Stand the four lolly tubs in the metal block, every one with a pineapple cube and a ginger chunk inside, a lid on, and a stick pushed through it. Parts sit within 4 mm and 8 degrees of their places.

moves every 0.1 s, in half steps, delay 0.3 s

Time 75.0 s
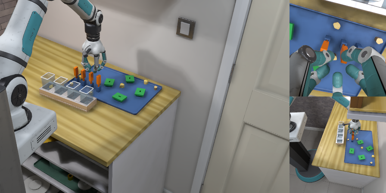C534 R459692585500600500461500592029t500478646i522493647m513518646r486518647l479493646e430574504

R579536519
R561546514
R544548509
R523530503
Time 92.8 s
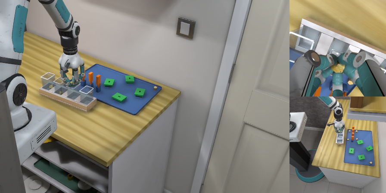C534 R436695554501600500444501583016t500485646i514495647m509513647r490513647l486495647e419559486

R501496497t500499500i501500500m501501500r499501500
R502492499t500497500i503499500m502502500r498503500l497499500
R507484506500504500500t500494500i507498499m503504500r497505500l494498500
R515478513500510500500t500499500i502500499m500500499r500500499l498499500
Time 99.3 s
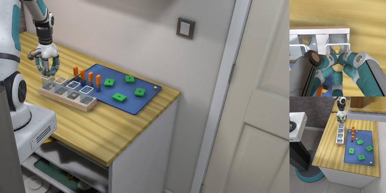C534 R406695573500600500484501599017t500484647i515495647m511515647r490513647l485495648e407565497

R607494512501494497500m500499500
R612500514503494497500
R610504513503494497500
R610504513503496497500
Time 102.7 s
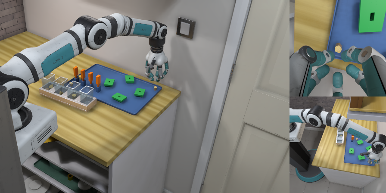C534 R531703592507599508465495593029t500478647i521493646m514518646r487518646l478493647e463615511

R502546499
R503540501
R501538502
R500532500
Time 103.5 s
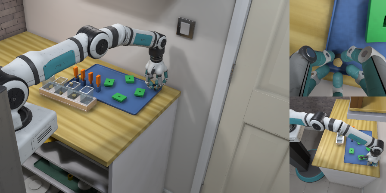C534 R532716593507599508465495593029t500478647i521493646m514518646r487518646l478493647e465625512

R488502499
R499500498t500502500i499500500m499499500r501499500l502500500
R505502497t500505500i496501500m497497500r503496500l505501500
R505506497t500505500
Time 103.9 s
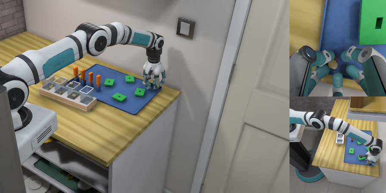C534 R529717593507599508465495593029t500478647i522493646m514518646r487518646l478493647e463622513

Rt500505500i496502500m497496500r503496500l505502500
Rt500505500i495502500m497496500r503496500l505502500
R499498498t500505500m497496500r503496500l505502500
Rt500501500i495501500m497496500r500499500l506502500
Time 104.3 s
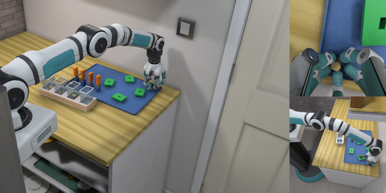C534 R530718593507599508465495593021t500482647i519494647m511516646r489515647l482494647e464624513

Ri495501500m498498500l506502499
Rt500503498i498501498m498498498r502496498l503501498
Rt500507497i494502496m496494496r506493496l507502495
Ri495502496m496495496l506502495
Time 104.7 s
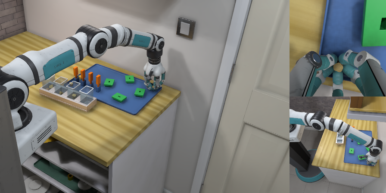C534 R530718593507599508465495593016t500485647i515495647m509513647r490514648l487496648e464625513

R497494497t500505498i494502497r505495497l506502497
R481472493m496495496
R464448488l506501497
R444428484i493502497m495494497r505495497
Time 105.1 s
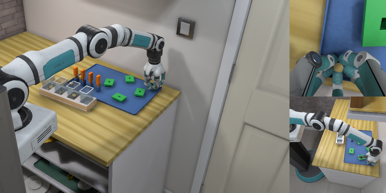C534 R530718593507599508465495593013t500487647i515496647m509512647r491512647l487496646e464625513

R426424479m495494497
R414430476499500503500t500505497i493502496m494493496l507501496
R404444474t500506497i492502495r506494496
R399460472497500503500m494493495
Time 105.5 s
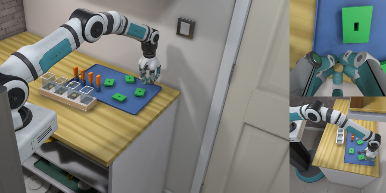C534 R521707591508599508464495593013t500486647i514496647m509512647r491512647l488496647e460609511

R394472472495500504500
R393482472495500504500
R392486471495500504500
R392486471
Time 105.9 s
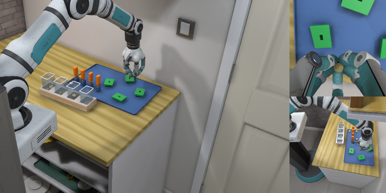C534 R501697585506600507465495593013t500487647i514496646m509512647r491512647l488496646e449588506

R392484471496500502500
R392486471497500503500
R392486471495500504500
R392486471
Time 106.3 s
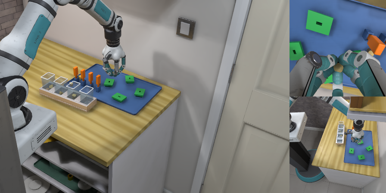C534 R478694580505600505465497594013t500487647i514495646m509512647r491512647l488496646e438575501

R392486471497500503500
R392486471495500504500
R394488470495500504500r507495496
R399498472
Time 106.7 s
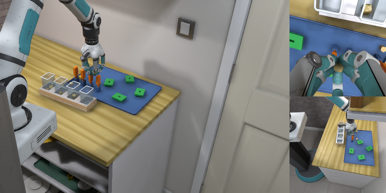C534 R454691574503600503465499594013t500487647i514495646m509512647r491512647l488496646e427567496

R409508474497500503500
R426522479
R447532485
R473524490
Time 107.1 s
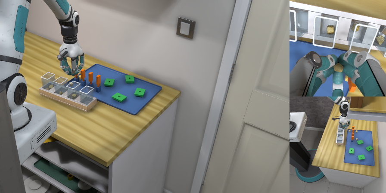C534 R432690568502600500465500594013t500487647i514495646m509512647r491512647l488496646e418562491

R493508494
hold
R501498497
Ri492503496m493493495l507500497
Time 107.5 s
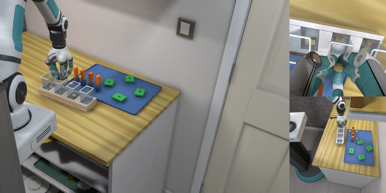C534 R422695566501600500465501594013t500487647i514495646m509512647r491512647l488496646e413562492

hold
hold
R503498497
hold
hold
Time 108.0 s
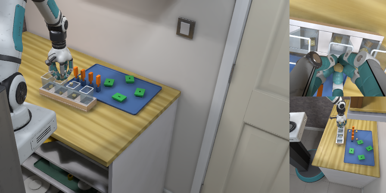C534 R422695566501600500465501594013t500487647i514496646m509512647r491512647l488495646e413562492

hold
R502498499t500503499i496502498m496497498r503497498l503501499
R502500499501498502500t500501500i499500500m500499500r500499500l501500500
Rt500499500i501500500m500501500r500501500l499500500
Rm501501500r500501500
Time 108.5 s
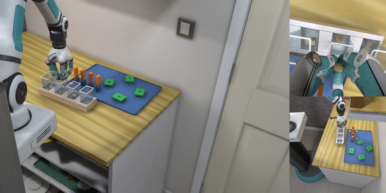C534 R422695565501600500465501594013t500487647i514496646m509512647r491512647l488495647e414562492

R501496497t500499499i501500499l499500499
R504490500t500499499i501499499m501501499r499501499l499499499
R517474508t500495500i505498500m503504500r497504500l495498500
R535458519t500498500i501499500m500501499r499501499l497499500
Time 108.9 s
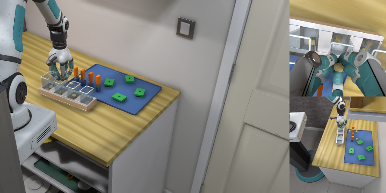C534 R422696566500600500464500593016t500485647i516495647m510514647r490514647l487495647e414562492

R562462535502502499500t500496500i504499500m502503500r498503500l495499500
R584476549500504500500t500494500i506498500m503505500r497504500l493499500
R594494556500504500500t500491500i509497500m505508500r495507500l490498500
R597506557500504500500t500489500i511496500m506509500r493509500l489497500
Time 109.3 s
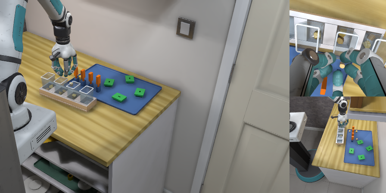C534 R427690569500600500464500593022t500482647i518494646m512516647r489516647l484494646e415562491

R596512555t500489500i511496500m507510500r493510500l488496500
R596512555502504499500t500488500i512496500m507510500r493510500l488496500
R593518554502506499500t500489500i512496500m507510500r493510500l488496500
R590526551502506499500t500492500i508498500
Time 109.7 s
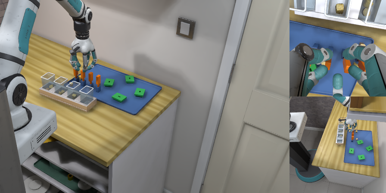C534 R447689581499600500467500594041t500472647i528491646m517523646r484523646l474492646e423568499

R576542544m503504500
R557556533t500498500
R535566519
R517562508
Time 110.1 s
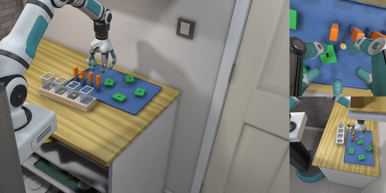C534 R466694593499600500470500595066t500459647i540487646m524533646r476533647l461488646e433581509

R504538500
hold
hold
hold
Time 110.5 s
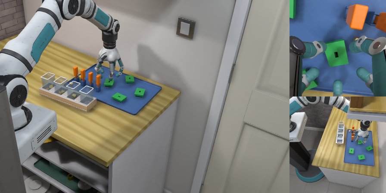C534 R473708597499600500470500595068t500458647i540487646m525534646r475534647l460487646e438593515

R499516498499500498500
R501534497t500502500i499500500m499499500r501499500l501500500
R501544497t500505500i496501500m497496500r503496500l504501500
R501536497
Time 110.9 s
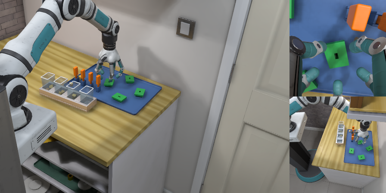C534 R473708597500600500470500595068t500458647i540487646m525534646r475534647l460487646e439593516

R500522496t500505500i496501500m497496500r503496500
Rt500505500i496501500m497496500r503496500l504501500
Rt500499500i496501500m497496500r500499500
Ri496501500m497496500l504501500
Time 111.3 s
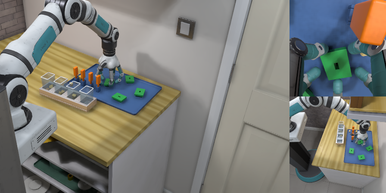C534 R473717597500600500470500595060t500462647i537488646m522531646r478531647l463488646e439598518

Rt500499499i496501500m497496500r500500499l504501500
Ri496501500m497496500
Ri496501500m497496500l503501501
Ri496501500m497496500l504501500
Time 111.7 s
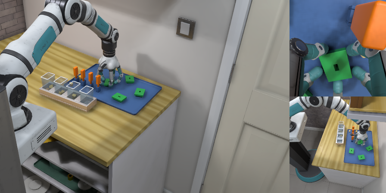C534 R473717597501600500470500595057t500462647i533489646m519527646r478531647l467489646e439598518

Ri499500500m499499500r500499500l500501500
Rt500504499i494502498m496495497r504494498l506502497
R499494498t500509498i489504495m493490494r507489496l512504495
R499470498t500511497i486505494m491487493r509487495l516505494
R499438498i488503495m491489494l515505494
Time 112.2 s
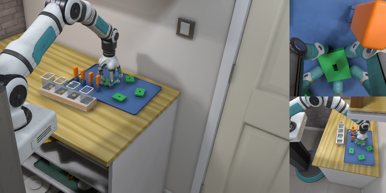C534 R473717597501600500470500595054t500462646i530490647m517524647r478531646l468490647e439598518

R489412494i490500496m490492495
R473400488500502500500t500510496i491497496m489495495l515506493
R449408480500508500500i491497497
R427426470500514500500i491496497m489496496
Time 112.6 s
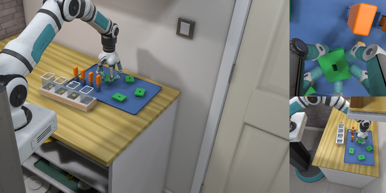C534 R472709597501600500470500595049t500463646i526495645m518519645r479529646l469490646e439595517

R411450464500518500500
R403466461500518500500
R398474461500518500500i491495497m488496495r507488495
R397476462500518500500
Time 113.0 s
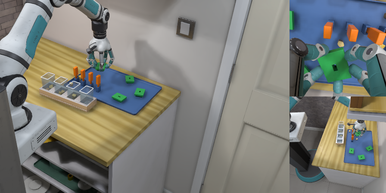C534 R460691592501600501477500597049t500464646i526494645m517519645r479529646l469490646e431580509

R397476459500518500500i491494497m487497496
R397478459500518500500
R398480461501520502500
R400486460501522502500t500511496i491494498m487498496r508488495
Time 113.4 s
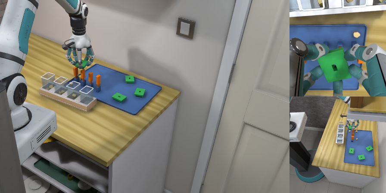C534 R438686585502600501491499600049t500464646i526493645m517519645r479529646l469490646e421569501

R408502463500516500500
R417518468498508501500
R435536475499504503500
R456542481
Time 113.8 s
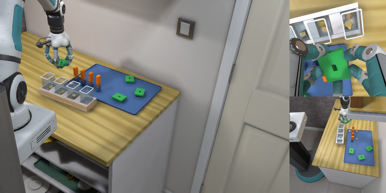C534 R416683577503600501506498600049t500464646i526493645m517520645r479529646l469490646e412562493

R479530488
hold
R501498497
hold
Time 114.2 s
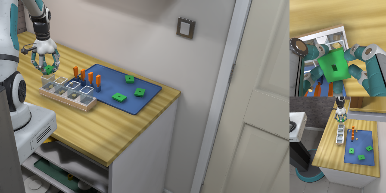C534 R404691572502600501508499600049t500464646i526493645m517520645r479529646l469490646e406562493

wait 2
R502502499499502503500i492493497m488499496
R502504499497502508500
R502506499497502508500
R502506499498502505500
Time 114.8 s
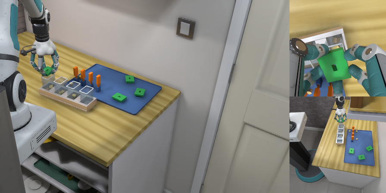C534 R403691572502600501508499600049t500464646i526493645m517520645r479529646l469490646e406563493

R501506497
R501506497
R503508497
R503508497m488499497r508487495
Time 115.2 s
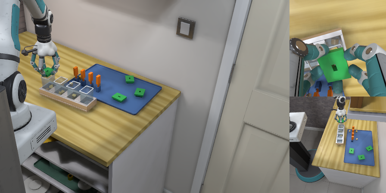C534 R403693572497600499510501600049t500464646i526492645m517520645r479529646l469490646e407564495

R501512497
R501516497
R501518497
R501518497
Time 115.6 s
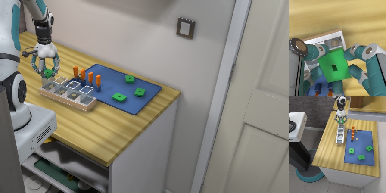C534 R403695572497600499510502599049t500464646i526492645m517520645r479529646l469490646e407565496

hold
hold
hold
R501504497t500506498i496498499m495499498r504493497l508503497
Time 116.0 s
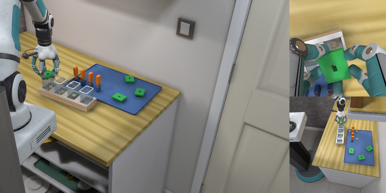C534 R403697572497600499510501599049t500464646i526492645m516520645r479529646l469490646e407566498

R501498497t500501500i500501500m500499500r500499500l501500500
R501498497t500499500i501500500m500501500r500501500l499500500
Rm500501500
R503496497t500499500i501499500r500501500
R503492497m500502500r499501500l499500500
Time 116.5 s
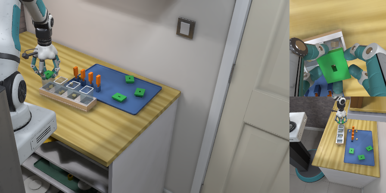C534 R403697572497600499510501599051t500463646i527493645m517520645r479530646l468489646e407566497

R501486497t500495500i505497500m503505500r497504500l496498500
R500480496t500494500i510496501m506510500r496504500l493498500
R501476497t500496500i510496501m507511500l494498500
R502476499t500502500i500499501m499500501r500499500l501501500
R509474500t500507500i493502501m494493501r503495500l507502500
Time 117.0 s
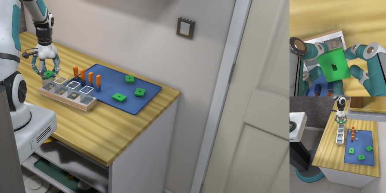C534 R403696572497600499510502599055t500461646i529492645m518523646r478532646l466489646e407565497

R520476504500494500500t500510501i490503501m493492501r506492501l511503501
R536484512500484500500t500511500i490503500r506491500l511503500
R551496516500472500500t500511500i495502500m497497500r506491500l510503500
R565504521502466499500t500506500i496501500m498497500r503496500l505502500
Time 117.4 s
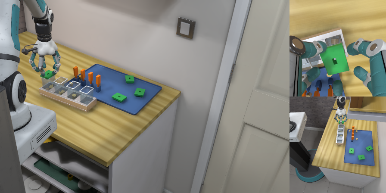C534 R404691572497600499510501599061t500460646i534489646m521528647r476533646l463488646e407563494

R572506526502464499500t500505500r503496500l503502500
R576506527502464499500t500501500i499500500r501498500l501501500
R578506526501464497500t500504498i494502497m496495497r503496498l506502497
R575504525501464497500t500501500i499500500m500499500r501499500l501500500
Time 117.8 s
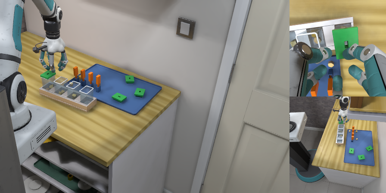C534 R414690576497600499492501600040t500472647i525492647m516522647r483524646l475491647e411565496

R576504527502462499500i499501500m499499500l501500500
R576506527502462499500t500503499i495502498m497496498r503496498l505501498
R576506527501464497500t500500501i501500500m501501500r501499500l499500500
R575506525501464497500
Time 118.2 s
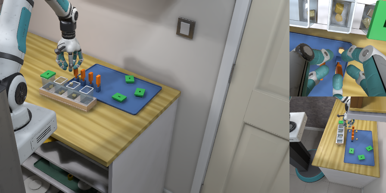C534 R430691583498600499466501594033t500475646i522493645m513518645r485521646l478493645e418569501

R575506525502464499500t500499501l496499502
R573504526502464499500i502499501m501502501
R568506524502466499500r500500501
R549520515502476499500
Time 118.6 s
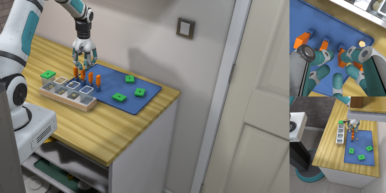C534 R446693589499600499442501581032t500475647i522493646m513518646r486520646l478493645e425575506

R528534509502486499500
R512548503
R504554498
R500536496
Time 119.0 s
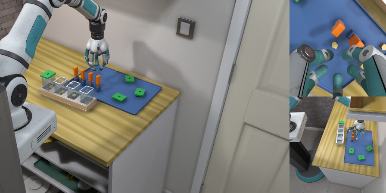C534 R460695594500600499424500565034t500475647i523492646m515520646r485520647l476492647e431582510

hold
R501498497
hold
R501502497
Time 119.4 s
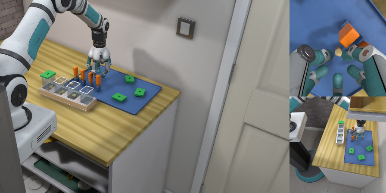C534 R461705594500600500423500563034t500475647i523492646m515520646r485520647l476492647e433587514

R501518497
R501534497
R501542497501500497500
R501542497t500502500i499501500m499499500r501498500l502501500
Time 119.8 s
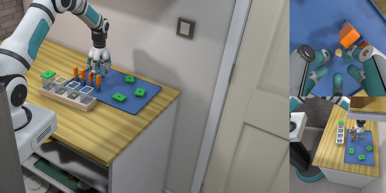C534 R461706594500600500423500563034t500475647i523492646m515520646r485520647l476492647e433587514

R500538496t500506500i496502500m497496500r503495500l505502500
R501530497
R501518497t500506500i495501500m497496500r504495500l506501500
Rt500506500i495501500m497496500r504495500l506501500
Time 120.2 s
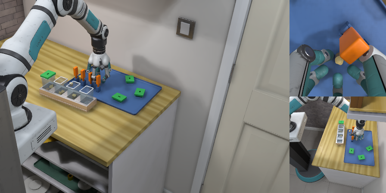C534 R461714594501600500423501564033t500476647i523492646m514520646r486520647l476492647e433591516

Rt500506500i495501500m497496500r504495500l506502500
R501498497t500506500i495502500m497496500r504495500l506502500
Rt500506500i495502500m497495500r504495500l506502500
Rt500501499i499500499m500499499r501499499l506502499
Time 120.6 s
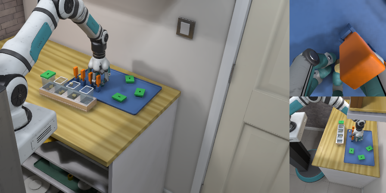C534 R461719594501600500423501563020t500483647i518494647m511516647r489514647l482494647e434594518

Ri500500499l506502499
Rt500505498i495502498m497495498r504494497l504501498
Rt500509497i490503496m493491496r507490495l507502496
Rt500509497i488504495m492490495r507490495l508503495
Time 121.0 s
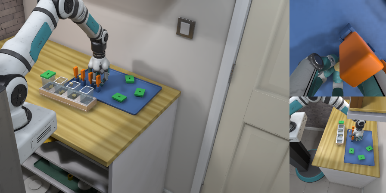C534 R461718594501600500423501563014t500487648i516495648m510514648r491512649l488496648e434593518

R501496497r507491494
R501472497t500509495
R501444497r508491494
R499416498
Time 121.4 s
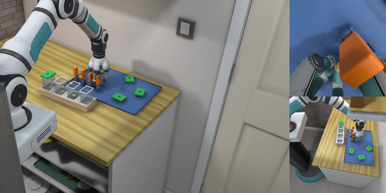C534 R461718594501600500423501563012t500487648i515495648m510513648r492511648l489496647e434593518

R497404495
R490404483
R480416465
R464446442
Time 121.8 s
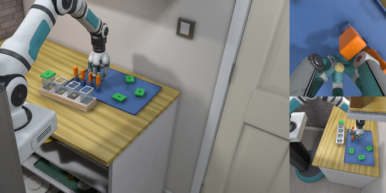C534 R461708594501600500423501564012t500488648i515495648m510513648r492511648l489497647e433588514

R453476422t500508496i490503495r508492494l509502495
R446494412
R446498411
R446502411
